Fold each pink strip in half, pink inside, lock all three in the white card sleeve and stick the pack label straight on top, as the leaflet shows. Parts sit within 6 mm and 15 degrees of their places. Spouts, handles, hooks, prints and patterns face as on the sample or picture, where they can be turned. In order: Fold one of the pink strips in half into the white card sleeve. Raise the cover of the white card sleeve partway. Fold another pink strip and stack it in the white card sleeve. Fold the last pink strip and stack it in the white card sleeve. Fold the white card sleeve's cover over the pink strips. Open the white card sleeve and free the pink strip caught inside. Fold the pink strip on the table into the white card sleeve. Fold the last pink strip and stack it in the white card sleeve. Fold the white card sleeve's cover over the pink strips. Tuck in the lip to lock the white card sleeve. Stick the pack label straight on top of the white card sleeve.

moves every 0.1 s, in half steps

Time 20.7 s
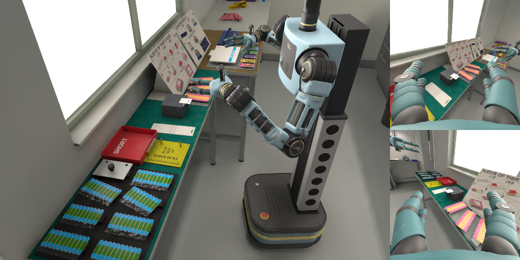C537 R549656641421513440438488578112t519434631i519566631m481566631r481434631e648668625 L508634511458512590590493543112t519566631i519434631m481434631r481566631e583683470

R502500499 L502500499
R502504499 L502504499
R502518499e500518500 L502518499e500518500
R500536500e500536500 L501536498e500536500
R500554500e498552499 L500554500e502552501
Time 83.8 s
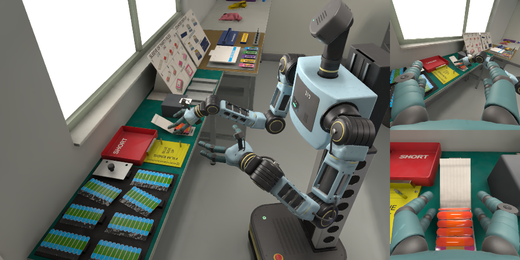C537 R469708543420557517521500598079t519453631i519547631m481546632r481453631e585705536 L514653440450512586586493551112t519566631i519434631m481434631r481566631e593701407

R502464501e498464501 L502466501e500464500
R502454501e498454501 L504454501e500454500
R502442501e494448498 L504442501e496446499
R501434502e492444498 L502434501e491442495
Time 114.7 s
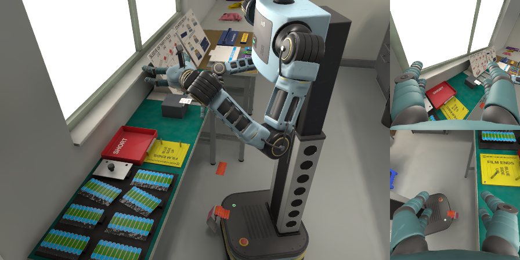C537 R515693533488571431401500517093t519445631i519554632m481555631r481445631e596639583 L474598463450512586585493551112t519566631i519434631m481434631r481566631e553646430

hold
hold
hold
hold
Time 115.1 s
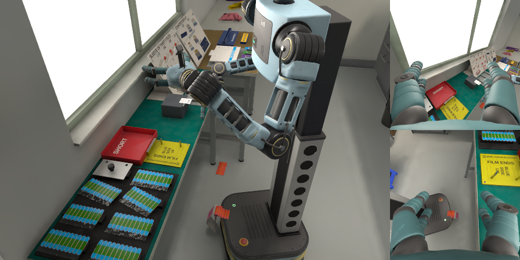C537 R515693533488571431401500517093t519445631i519554632m481555631r481445631e596639583 L474598463450512586585493551112t519566631i519434631m481434631r481566631e553646430

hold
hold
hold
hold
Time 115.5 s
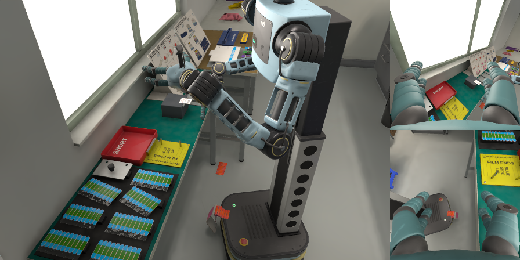C537 R515693533488571431401500517093t519445631i519554632m481555631r481445631e596639583 L474598463450512586585493551112t519566631i519434631m481434631r481566631e553646430

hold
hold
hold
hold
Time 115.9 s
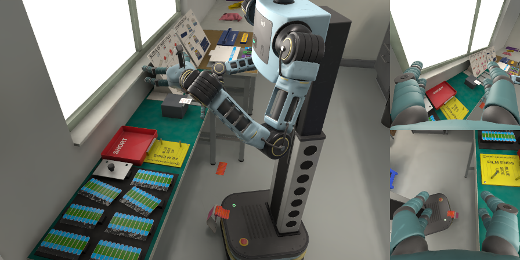C537 R515693533488571431401500517093t519445631i519554632m481555631r481445631e596639583 L474598463450512586585493551112t519566631i519434631m481434631r481566631e553646430

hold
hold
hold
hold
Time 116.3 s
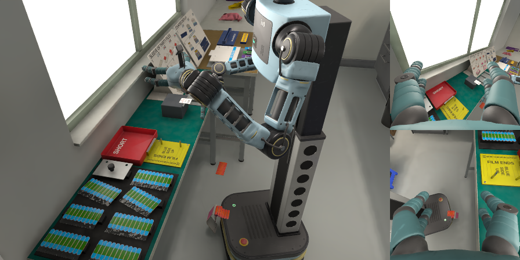C537 R515693533488571431401500517093t519445631i519554632m481555631r481445631e596639583 L474598463450512586585493551112t519566631i519434631m481434631r481566631e553646430

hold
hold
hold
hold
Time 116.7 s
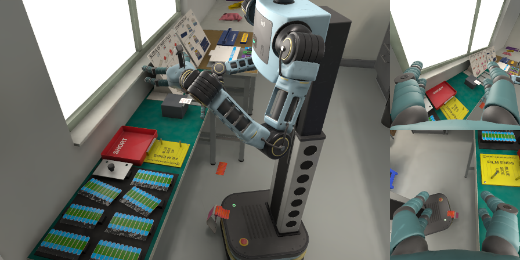C537 R515693533488571431401500517093t519445631i519554632m481555631r481445631e596639583 L474598463450512586585493551112t519566631i519434631m481434631r481566631e553646430

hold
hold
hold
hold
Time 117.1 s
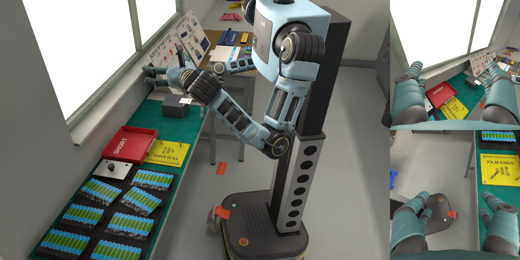C537 R515693533488571431401500517093t519445631i519554632m481555631r481445631e596639583 L474598463450512586585493551112t519566631i519434631m481434631r481566631e553646430

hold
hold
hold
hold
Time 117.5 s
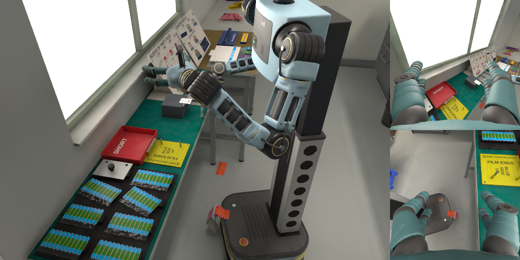C537 R515693533488571431401500517093t519445631i519554632m481555631r481445631e596639583 L474598463450512586585493551112t519566631i519434631m481434631r481566631e553646430

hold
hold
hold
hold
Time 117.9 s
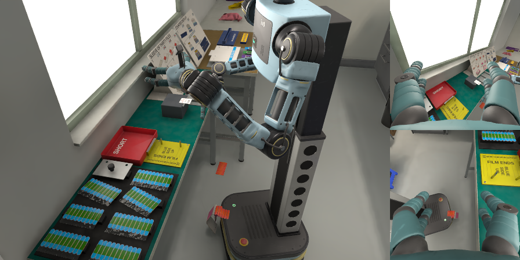C537 R515693533488571431401500517093t519445631i519554632m481555631r481445631e596639583 L474598463450512586585493551112t519566631i519434631m481434631r481566631e553646430

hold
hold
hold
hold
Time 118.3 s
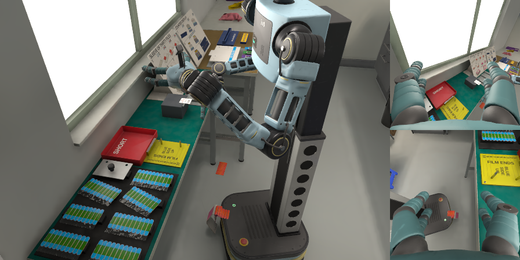C537 R515693533488571431401500517093t519445631i519554632m481555631r481445631e596639583 L474598463450512586585493551112t519566631i519434631m481434631r481566631e553646430

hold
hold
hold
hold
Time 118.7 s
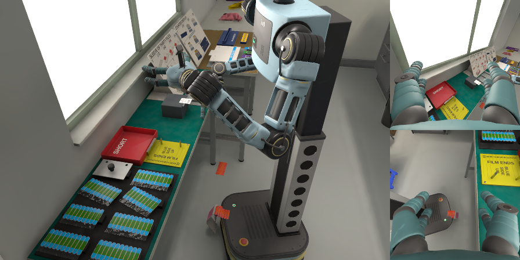C537 R515693533488571431401500517093t519445631i519554632m481555631r481445631e596639583 L474598463450512586585493551112t519566631i519434631m481434631r481566631e553646430

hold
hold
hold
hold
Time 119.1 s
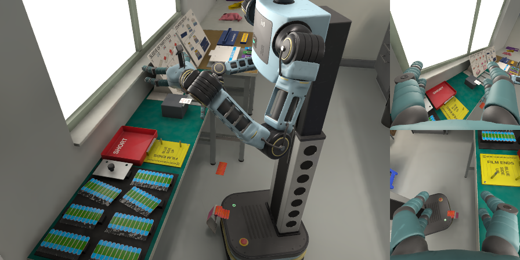C537 R515693533488571431401500517093t519445631i519554632m481555631r481445631e596639583 L474598463450512586585493551112t519566631i519434631m481434631r481566631e553646430

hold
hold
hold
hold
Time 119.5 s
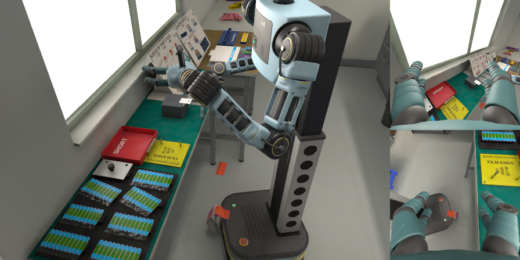C537 R515693533488571431401500517093t519445631i519554632m481555631r481445631e596639583 L474598463450512586585493551112t519566631i519434631m481434631r481566631e553646430

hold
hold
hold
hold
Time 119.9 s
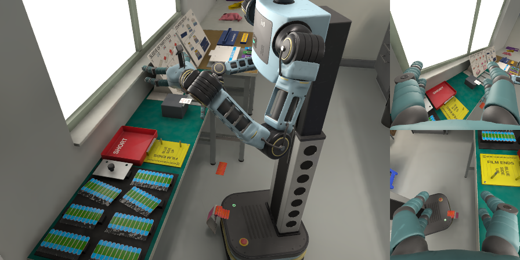C537 R515693533488571431401500517093t519445631i519554632m481555631r481445631e596639583 L474598463450512586585493551112t519566631i519434631m481434631r481566631e553646430

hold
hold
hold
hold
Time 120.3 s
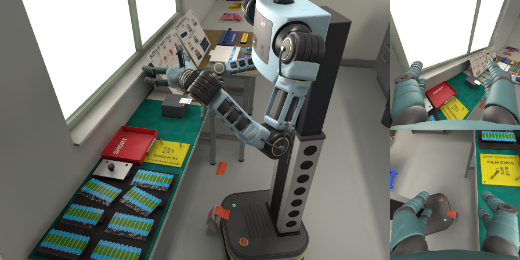C537 R515693533488571431401500517093t519445631i519554632m481555631r481445631e596639583 L474598463450512586585493551112t519566631i519434631m481434631r481566631e553646430

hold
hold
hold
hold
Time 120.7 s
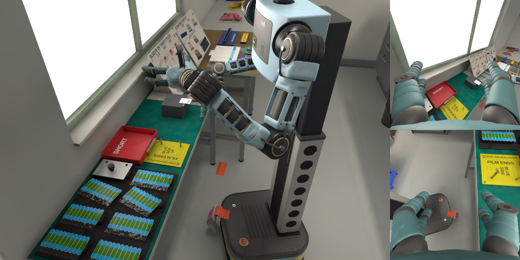C537 R515693533488571431401500517093t519445631i519554632m481555631r481445631e596639583 L474598463450512586585493551112t519566631i519434631m481434631r481566631e553646430

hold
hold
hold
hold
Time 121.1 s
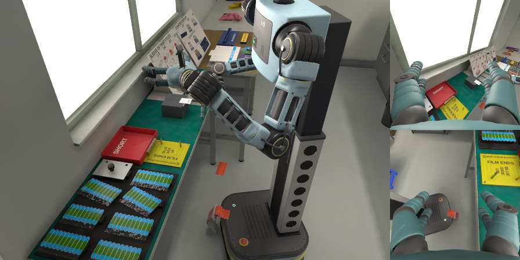C537 R515693533488571431401500517093t519445631i519554632m481555631r481445631e596639583 L474598463450512586585493551112t519566631i519434631m481434631r481566631e553646430

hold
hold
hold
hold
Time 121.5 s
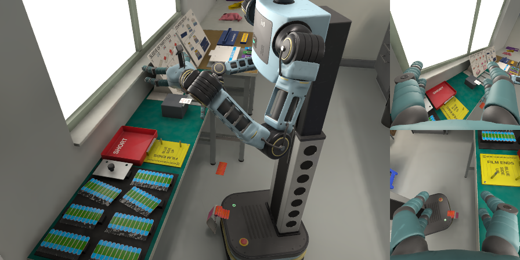C537 R515693533488571431401500517093t519445631i519554632m481555631r481445631e596639583 L474598463450512586585493551112t519566631i519434631m481434631r481566631e553646430

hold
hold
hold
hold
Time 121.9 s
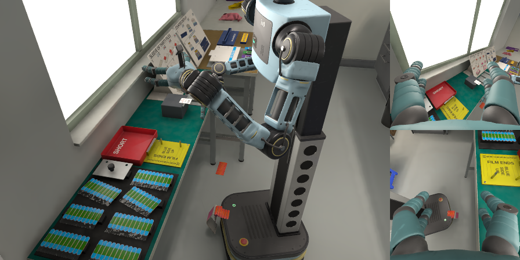C537 R515693533488571431401500517093t519445631i519554632m481555631r481445631e596639583 L474598463450512586585493551112t519566631i519434631m481434631r481566631e553646430

R513500512498502501500
R525502527496504501500
R546504549495506503500
R560510564493508502500
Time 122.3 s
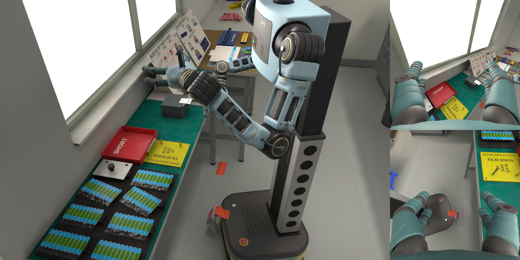C537 R520694538486569429402500519093t519445631i519554632m481555631r481445631e600637584 L474598463450512586585493551112t519566631i519434631m481434631r481566631e553646430

R566530572491510503500
R561556569489510503500
R543586551489512503500
R522608530489512503500
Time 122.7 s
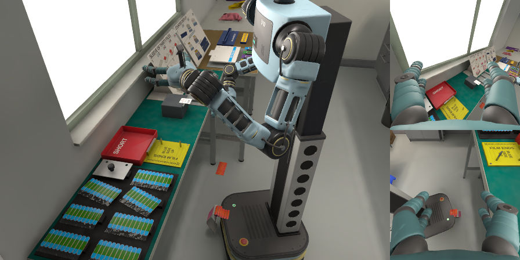C537 R529704548480564426403500525093t519445631i519554632m481555631r481445631e606630585 L474598463450512586585493551112t519566631i519434631m481434631r481566631e553646430

R510622516491512503500
R503624509491510501500
R501616509491510501500
R502604507493508502500
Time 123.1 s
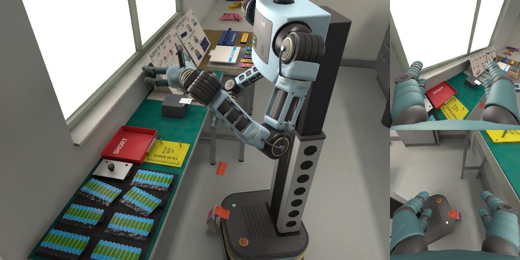C537 R529722549475559423405500530093t519445631i519554632m481555631r481445631e598638582 L474598463450512586585493551112t519566631i519434631m481434631r481566631e553646430

R502582507496508501500
R503558505
R503532503
hold
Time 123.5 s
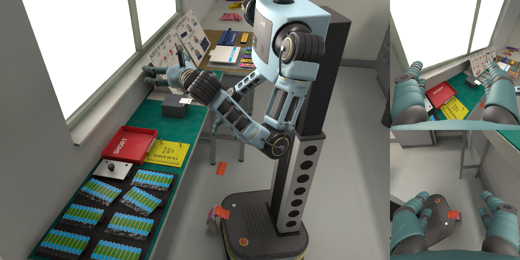C537 R529733550472557423406500534093t519445631i519554632m481555631r481445631e591643580 L474598463450512586585493551112t519566631i519434631m481434631r481566631e553646430

hold
R502500501500500500500
hold
hold
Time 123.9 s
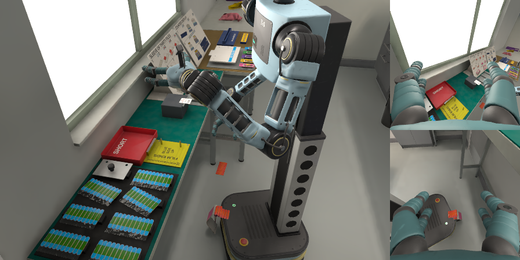C537 R529733550472557423406500534093t519445631i519554632m481555631r481445631e591643580 L474598463450512586585493551112t519566631i519434631m481434631r481566631e553646430

hold
hold
hold
R502504501 L502502501
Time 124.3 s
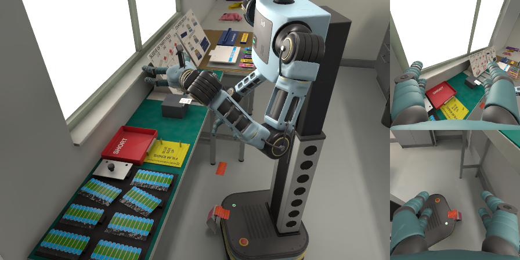C537 R529733550473557423406500534093t519445631i519554632m481555631r481445631e591643580 L474598463450512586585493551112t519566631i519434631m481434631r481566631e553646430

R502510501e500510494 L502508501e500510500
R500518500e500520494 L502518501e500518500
R500526500e502530494 L502528501e498530499
R501536498e502538499 L502536501e498538499
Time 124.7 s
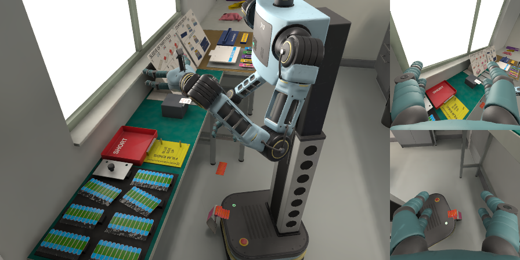C537 R529737550472557423406500534093t519445631i519554632m481555631r481445631e591646579 L474602463450512586585493551112t519566631i519434631m481434631r481566631e553649430

R502546499e502546501 L502544501e500546500
R502554501e498552499 L502554501e502552501
R502562501e492558498 L502562501e508556502
R500562500e494558498 L502562501e508556502
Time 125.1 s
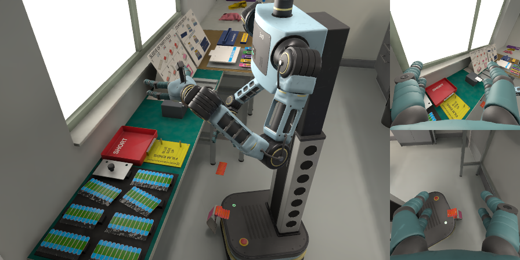C537 R529745550472557423406500534093t519445631i519554632m481555631r481445631e590654579 L474610463450512586585493551112t519566631i519434631m481434631r481566631e553657430

R500560500e496556499 L502560501e506556502
R502556501e500554500 L502554501e502554501
R502554501e500554500 L502552499e500554500
R502552501e500554500 L502552499e500554500
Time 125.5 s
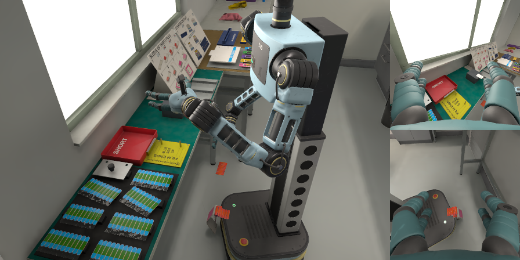C537 R529756550473557423406500534093t519445631i519554632m481555631r481445631e590663579 L474621463450512586585493551112t519566631i519434631m481434631r481566631e554666431

R500554500e500554500 L502554501e500554500
R500552500e502554501 L502552501e500554500
R500554500e500554500 L502554501e500554500
R502552501e502552501 L502552501e500554500
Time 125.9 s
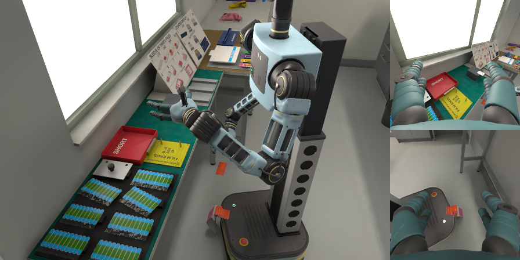C537 R529765550473557423406500534093t519445631i519554632m481555631r481445631e590672579 L474630463450512586585493551112t519566631i519434631m481434631r481566631e554676431

R502552501e502552501 L502550501e498552499
R502554501e500554500 L502552501e500554500
R500552500e500554500 L502552501e500554500
R500552500e502554501 L502552501e500554500
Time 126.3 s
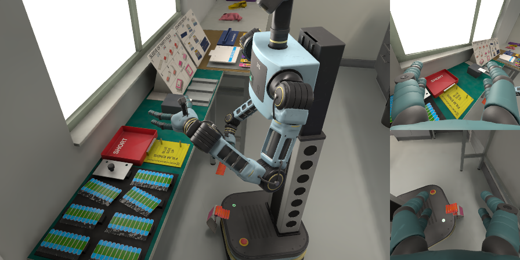C537 R529773550473557423406500534093t519445631i519554632m481555631r481445631e590681579 L474638463450512586585493551112t519566631i519434631m481434631r481566631e554685431

R500554500e500554500 L502554501e500554500
R502554501e502554501 L502552501e500554500
R502554501e500554500 L502554501e502554501
R500552500e500552500 L502552501e500554500
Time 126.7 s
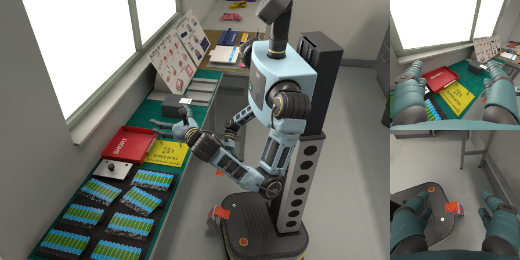C537 R529783550473557423406500534093t519445631i519554632m481555631r481445631e590690579 L474648463450512586585493551112t519566631i519434631m481434631r481566631e554694431

R500550500e502552501 L502550501e500552500
R500552500e500552500 L502552501e500552500
R502554501e500552500 L502552501e500552500
R502552501e502552499 L502550501e500552500
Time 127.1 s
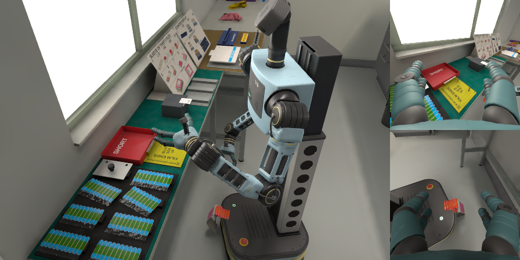C537 R529791550473557423406500534093t519445631i519554632m481555631r481445631e590699579 L474655463450512586585493551112t519566631i519434631m481434631r481566631e554702431

R500550500e502552499 L502550501e498552499
R500552500e502552501 L502552501e500554500
R500554500e500554500 L502554499e500554500
R502554501e500554500 L502554501e500554500
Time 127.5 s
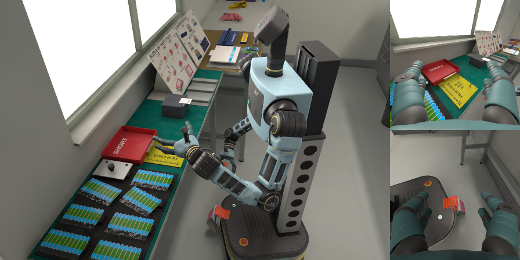C537 R529801550473557423406500534093t519445631i519554632m481555631r481445631e590708579 L474665463450512586585493551112t519566631i519434631m481434631r481566631e554711431

R502554501e500554500 L502552501e500554500
R502552501e502552501 L502552501e498554499
R500552500e502554501 L502552501e498554499
R500548500e504552499 L502550501e497554497
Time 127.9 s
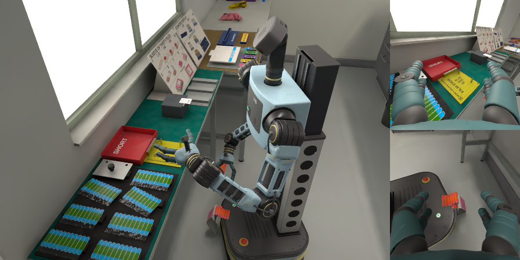C537 R529808550472557423406500534093t519445631i519554632m481555631r481445631e590717579 L474673463450512586585493551112t519566631i519434631m481434631r481566631e554720431

R500544500e508550500 L500544500e493552496
R502536501e508542500 L500534500e493544496
R502526501e506530502 L502526501e494532498
R500516500
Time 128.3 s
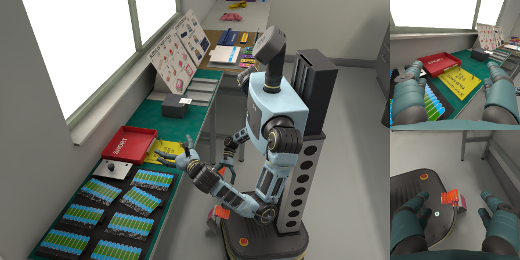C537 R529815550473557423406500534093t519445631i519554632m481555631r481445631e591725579 L474680463450512586585493551112t519566631i519434631m481434631r481566631e553728430

hold
hold
hold
hold
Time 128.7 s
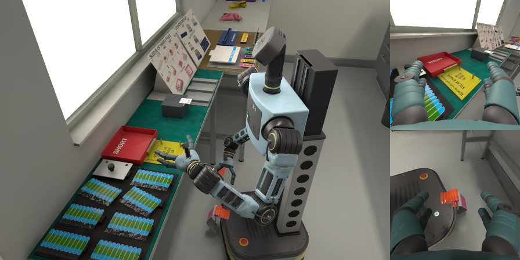C537 R529816550473557423406500534093t519445631i519554632m481555631r481445631e591726579 L474680463450512586585493551112t519566631i519434631m481434631r481566631e553729430

hold
hold
hold
hold
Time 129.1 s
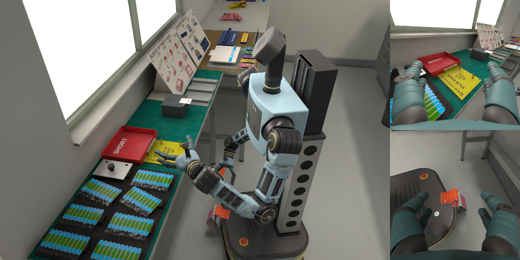C537 R529816550473557423406500534093t519445631i519554632m481555631r481445631e591726579 L474681463450512586585493551112t519566631i519434631m481434631r481566631e553729430

hold
hold
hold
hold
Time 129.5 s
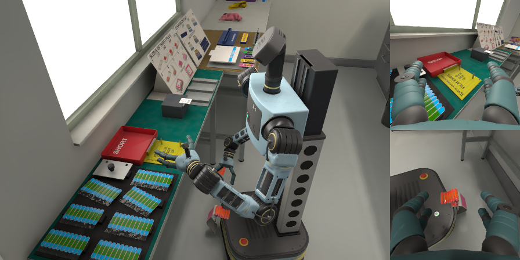C537 R529816550473557423406500534093t519445631i519554632m481555631r481445631e591726579 L474681463450512586585493551112t519566631i519434631m481434631r481566631e553729430

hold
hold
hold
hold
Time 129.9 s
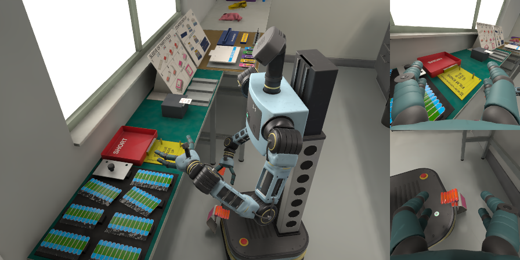C537 R529816550473557423406500534093t519445631i519554632m481555631r481445631e591726579 L474681463450512586585493551112t519566631i519434631m481434631r481566631e553729430

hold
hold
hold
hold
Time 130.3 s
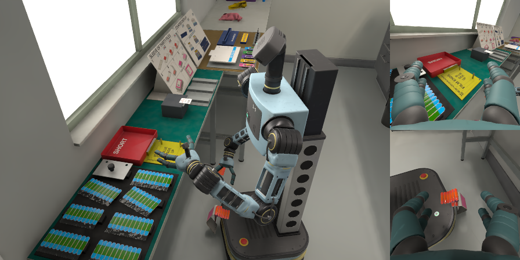C537 R529816550473557423406500534093t519445631i519554632m481555631r481445631e591726579 L474681463450512586585493551112t519566631i519434631m481434631r481566631e553729430

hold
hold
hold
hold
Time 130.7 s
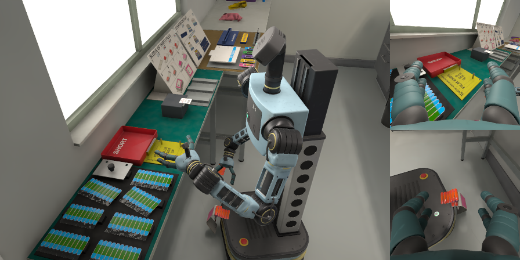C537 R529816550473557423406500534093t519445631i519554632m481555631r481445631e591726579 L474681463450512586585493551112t519566631i519434631m481434631r481566631e553729430

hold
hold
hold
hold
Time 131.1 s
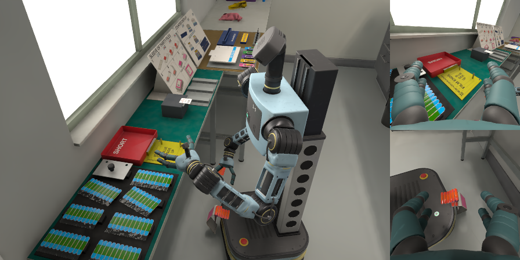C537 R529816550473557423406500534093t519445631i519554632m481555631r481445631e591726579 L474681463450512586585493551112t519566631i519434631m481434631r481566631e553729430

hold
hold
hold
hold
